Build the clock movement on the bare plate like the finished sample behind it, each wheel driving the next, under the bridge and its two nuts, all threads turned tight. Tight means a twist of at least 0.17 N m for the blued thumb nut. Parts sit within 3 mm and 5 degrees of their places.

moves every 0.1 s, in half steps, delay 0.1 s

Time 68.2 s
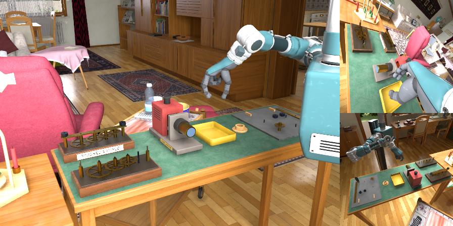C520 R544586537500600500404500528037t515521624i523572625m507573625r490540566l478539560e641556565

R598498551500470500500e643526433
R598498551500470500500e625534427
R600498551502472501500e607534423
R600498551501472498500e593534426
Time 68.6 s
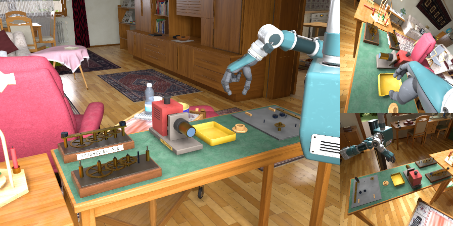C520 R564586548500600500400500508037t515521624i523572625m507573625r490540566l478539560e666563551

R600500548501470498500e574530430
R600502548501470498500e558530437
R599500549501470498500e545526446
R600500551501470498500e536524454
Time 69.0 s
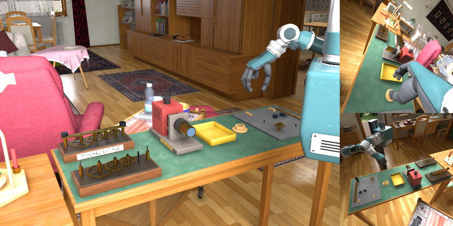C520 R585586558500600500401500488037t515521624i523572625m507573625r490540566l478539560e679568538

R600508548501470498500e526522462
R598522547501472498500
R587546542501474498500
R574570536501478498500
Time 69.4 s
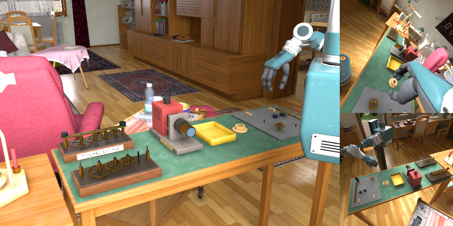C520 R605591567499600500405499468037t515521624i523572625m507573625r490540566l478539560e684573529

R549592523501486498500e512518472
R528604515501492498500e510518476
R510604506501496498500e506518483
R502594501e503516488
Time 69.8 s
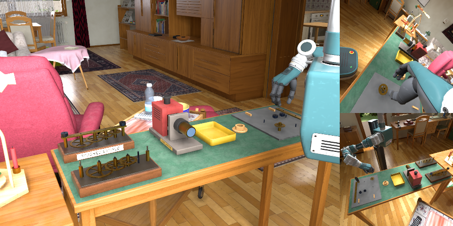C520 R612608571499600500408499462037t515521624i523572625m507573625r490540566l478539560e687575525

R499570497e500514493
R498544499e499508497
R498520499e498508499
Re499502502
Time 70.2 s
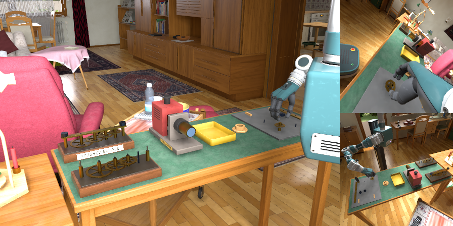C520 R613621571500600500408500461037t515521624i523572625m507573625r490540566l478539560e687578523

hold
hold
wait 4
R497500498
hold
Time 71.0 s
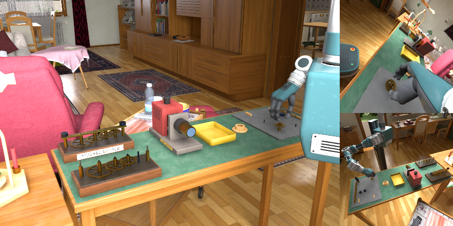C520 R613621571500600500408500461037t515521624i523572625m507573625r490540566l478539560e687578523

R496500500
hold
hold
hold
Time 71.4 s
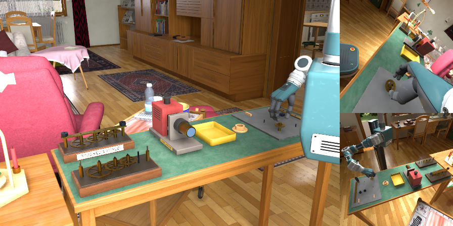C520 R612621571500600500408500461037t515521624i523572625m507573625r490540566l478539560e687578523

R498502499t500505500i500496500m500495500
R496506500
R493508500t500505500i500496500m500495500
R493508500t500504500i500496500m500496500
R496506500t500499500i500501500m500499500
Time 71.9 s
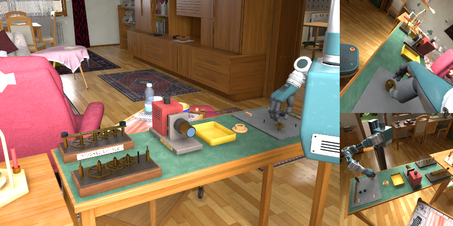C520 R612622571500600500408500461028t515525624i523569625m506568625r490540566l478539560e687578524

Rt500504499i500498500m500497499r500500499l501500499
R498504499t500501500m500499500r500500501l501500500
R498508499t500502500i500499500m500498500r500500501
R498512499t500505499i500498499m500497499r500500498l500501499
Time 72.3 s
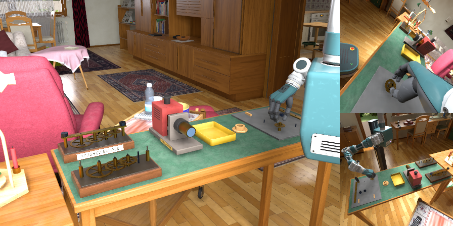C520 R611624571500600500408500461022t515528624i523566625m506565625r490540566l479539559e686578524

R498512499t500501500i500499500m499500500r500499500l500501500
R498512499t500502500m500499500r500500499
R499512497t500504499i500498500m500498499r500500498l500500498
R499512497t500499500i500499500m500501500r500500501l500499500
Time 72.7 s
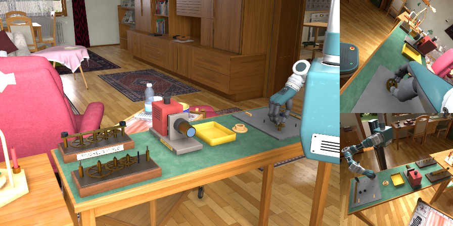C520 R611626571500600500408500461019t515530624i523565625m506564625r490540565l479540559e686578524

R498510499t500498501
R498500499t500496501r500500502
Rt500496502i500501501
Rt499496501
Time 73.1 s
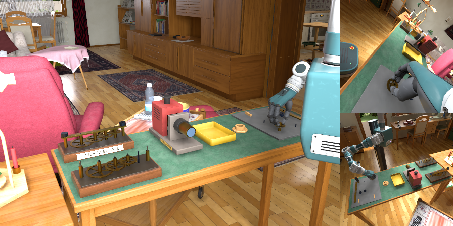C520 R611627571500600501408500461019t515530624i523564625m506564625r490540566l479539559e686578524

hold
Ri501502500
Rt499497500
Rt500502500i500496500m500498501
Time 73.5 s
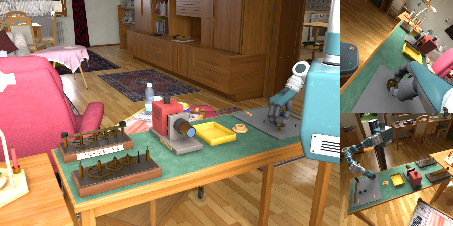C520 R611627571500600501408500461021t515529625i524564626m506564625r490540566l479539559e686578524

R500500500t500505500m500496501
R500498500i500495500
R498500499498500499500t500506500i500499500m500501500
R499500497t500503500
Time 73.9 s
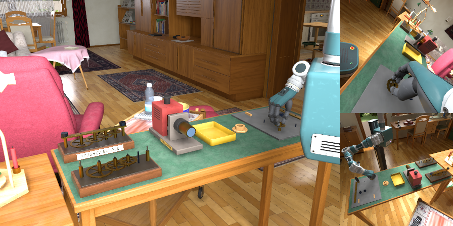C520 R611627571500600500408500461015t515532625i524563626m506561626r490540566l479539559e686578524

Rt500504499i499495499m500497499r500500499
Rt501508497i499493498m500494498r500500497l501501498
Rt501505498i499494498m500495499
Rt501505498r500500497l501500497
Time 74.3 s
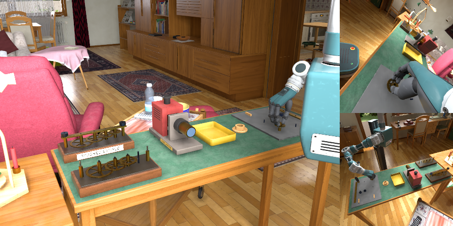C520 R611627571500600500408500461011t515534624i524563626m506558624r490540564l479539558e686578524

Rr500500497l500500498
Rr500500497l500500498
Rt501505499r500500497l500500498
Rt501504499m500501500r500500499
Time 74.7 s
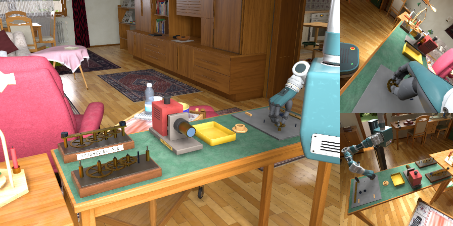C520 R611627571500600500408500461011t515534624i524563626m506557624r490540561l479539555e686578524

Rt501499500i499499499m500504501r500500502l500500501
Rt500494500i499503499m500508501r500501504l500500503
Rt500493501i499504500m500509501r500500503
Rt500494500i500504500r500500502
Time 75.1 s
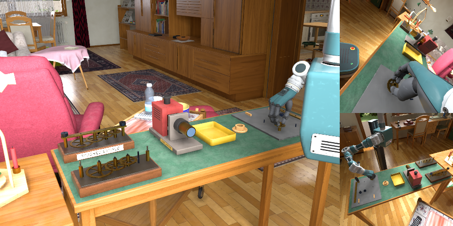C520 R611627571500600500408500461021t515529624i523565625m506564625r491540563l479539557e686578524

Rr500500502l500500502
Rt500499500
Rl500500502
Rr500500501
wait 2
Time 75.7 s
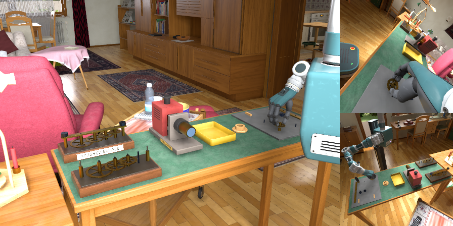C520 R611627571500600500408500461026t515526624i524567625m506567626r491540566l478539560e686578524

R498488499t500495500i500505500m500505500
R498478499
R498472499
R499474497
R499484497
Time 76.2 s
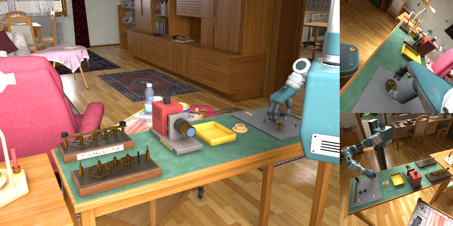C520 R611623571500600500408500461036t515522624i524572625m506572626r491540566l478539560e687577524

R498494499
hold
hold
hold
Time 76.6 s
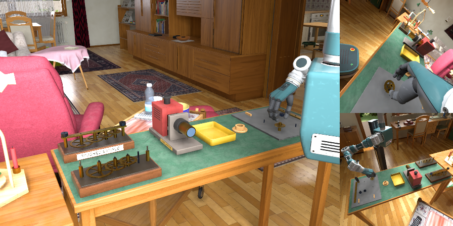C520 R611621571500600500408500461036t515521624i524572625m506572626r491540566l478539560e687577524

R498502499t500506500i500495500m500495500
R500506500502498501500
R500510500t500506500i500495500m500495500
R501508498t500502500i500499500m500499500
R498504499t501506499i500497500m500497499r499501499l500500499
